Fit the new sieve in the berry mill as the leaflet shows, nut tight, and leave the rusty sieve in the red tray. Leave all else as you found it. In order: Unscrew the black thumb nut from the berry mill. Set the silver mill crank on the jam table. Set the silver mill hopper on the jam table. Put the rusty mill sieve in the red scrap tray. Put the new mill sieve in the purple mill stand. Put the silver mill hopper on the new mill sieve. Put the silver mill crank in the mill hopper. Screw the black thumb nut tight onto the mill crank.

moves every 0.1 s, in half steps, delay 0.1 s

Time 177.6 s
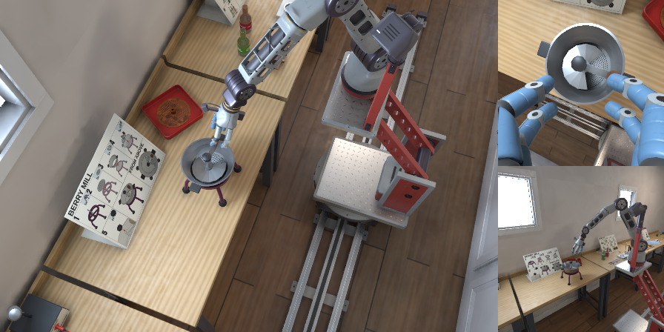C565 R467845439467593483496517598059t519463647i518538647m482537647r482463647e554728486

hold
hold
hold
hold
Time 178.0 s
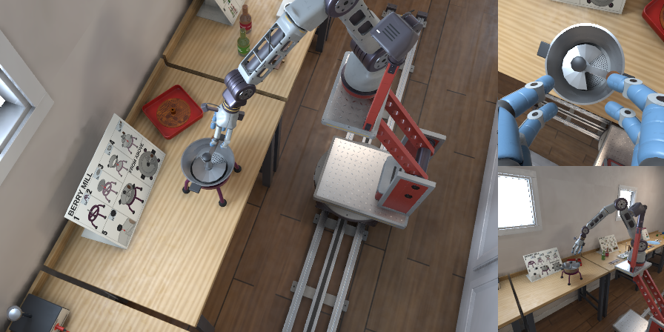C565 R467845439467593483496517598059t519463647i518538647m482537647r482463647e554728486

hold
hold
hold
hold
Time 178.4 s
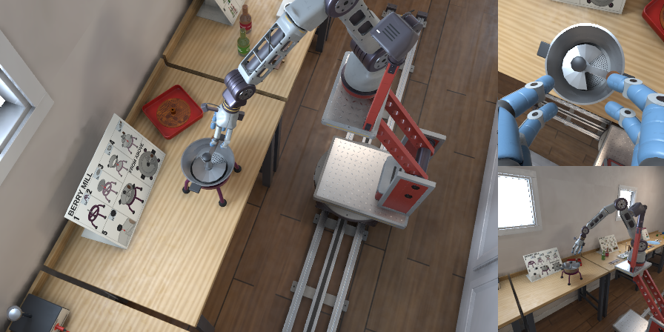C565 R467845439467593483496517598059t519463647i518538647m482537647r482463647e554728486

done
